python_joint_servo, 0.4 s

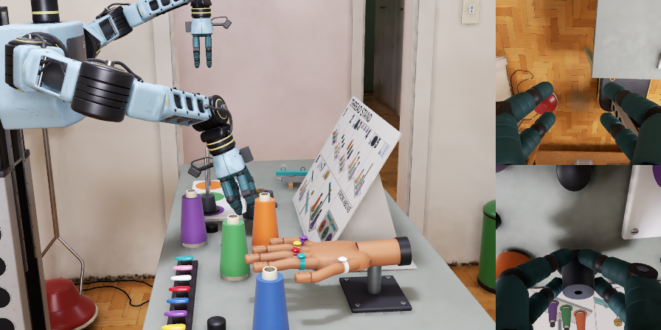R joints 83 55 -103 112 59 -67 -18, 501 -221 59, 34 -4 -94, 12 99 0, 4, tips 19 -13 128, 19 8 126, -19 23 131, -19 -23 131. L joints 138 80 -116 101 -78 109 -68, 408 420 310, 0 0 -100, 0 -100 0, 50, tips 19 33 131, 19 -33 131, -19 -33 131, -19 33 131. Torso joints 675. Base. Camera 443 -1504 510, 5 96 -27, 100 -6 -3
right.servo_j([1.447, 0.963, -1.796, 1.950, 1.026, -1.169, -0.309])
right.gripper.move(0.004)
right.move_thumb(0.019, -0.013, 0.128)
right.move_index(0.019, 0.008, 0.126)
right.move_middle(-0.019, 0.023, 0.131)
right.move_ring(-0.019, -0.023, 0.131)
left.servo_j([2.400, 1.389, -2.031, 1.771, -1.359, 1.894, -1.187])
left.gripper.move(0.050)
left.move_thumb(0.019, 0.033, 0.131)
left.move_index(0.019, -0.033, 0.131)
left.move_middle(-0.019, -0.033, 0.131)
left.move_ring(-0.019, 0.033, 0.131)
torso.move(0.675)
base.move(0.000, 0.000, 0.000)

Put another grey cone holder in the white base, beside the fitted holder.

right.servo_j([1.625, 0.923, -1.675, 2.093, 1.224, -1.413, -0.242])
right.move_index(0.019, 0.007, 0.126)
right.move_middle(-0.019, 0.005, 0.124)
right.move_ring(-0.019, -0.006, 0.124)
left.servo_j([2.400, 1.388, -2.031, 1.770, -1.359, 1.893, -1.188])
left.move_ring(-0.019, 0.032, 0.131)
